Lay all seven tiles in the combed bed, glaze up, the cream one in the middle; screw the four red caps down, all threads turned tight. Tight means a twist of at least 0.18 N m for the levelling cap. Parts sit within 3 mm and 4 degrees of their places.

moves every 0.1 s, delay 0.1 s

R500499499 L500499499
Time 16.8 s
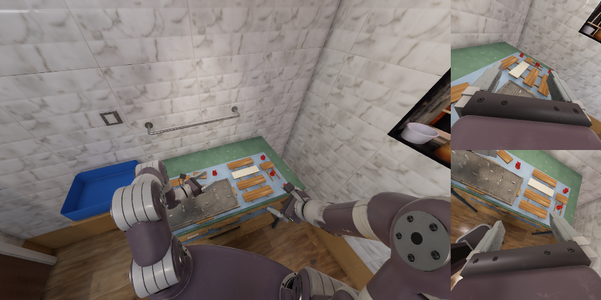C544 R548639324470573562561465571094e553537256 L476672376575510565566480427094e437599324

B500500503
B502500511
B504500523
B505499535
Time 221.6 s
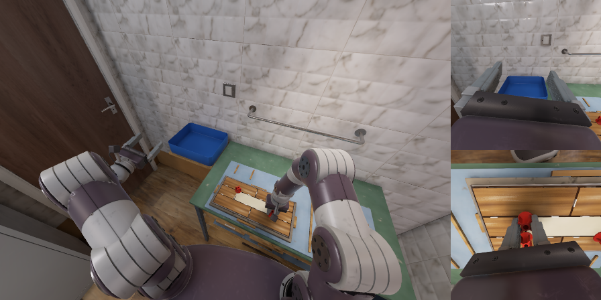C544 R555688328500600499407500536026e554565304 L416604376533494594593521469094e431557290

R500500498500555501500
R500500498500555501500
R500500498500554500500
R500500499500554500500
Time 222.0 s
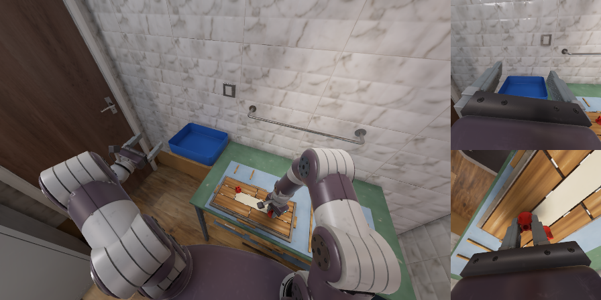C544 R555688328500600499463501593026e554565304 L416604376533493594593521469094e432557290

R500500499500554501500
R500500499500555501500
R500500499500555500500
R500500499500555500500
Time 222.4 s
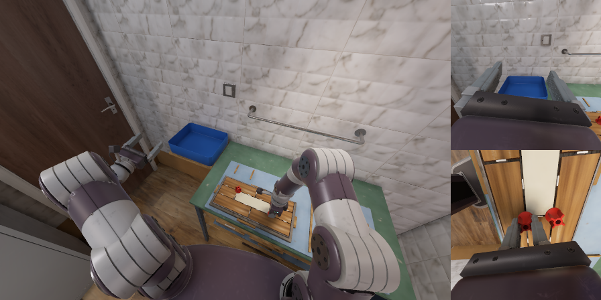C544 R555688329500600499542501591026e554565304 L416604376533493594593521469094e432557291

R500500499500555500500
R500500499500554500500
R500500499500550500519
R500500499500532500500
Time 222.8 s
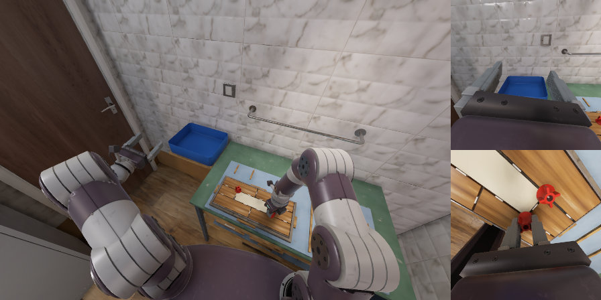C544 R555688328500600498597501523037e554565305 L416604376533493594593521469094e432557291

hold
hold
hold
hold
R501499499501478500500
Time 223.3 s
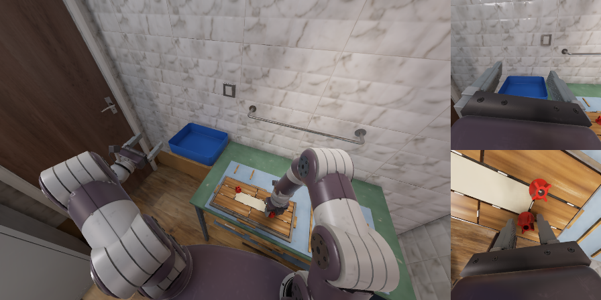C544 R555688328500600498599501513045e554566305 L416604376533493594593521469094e432557291

R501499499501455500500
R500499499500447500500
R500499499500447500500
R501500499500447500500
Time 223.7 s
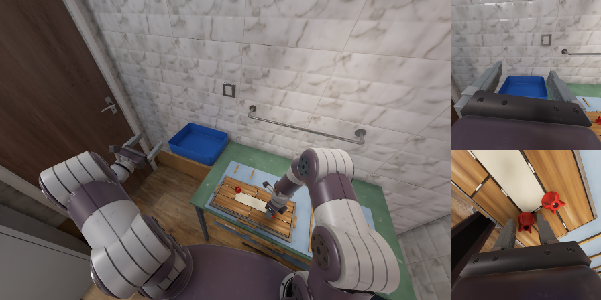C544 R555688329500600499565501576045e554565304 L416604376533493594593521469094e432557291

R501500499500447500500
R500499499500447500500
R500499499500447500500
R501499499500447500500
